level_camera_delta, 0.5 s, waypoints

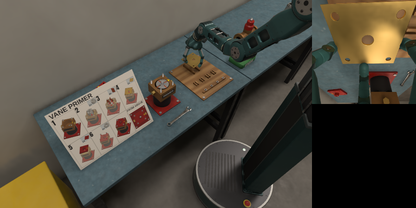R 174 861 1005, -24 95 -19, 17 -15 -97, 80, tips 0 -60 154, 64 37 152, -10 6 152. Base. Camera 950, -2 78 62, 100 2 0

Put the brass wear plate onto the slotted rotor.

R458409444500500500485t500509500i491495502m505498498 B500500500
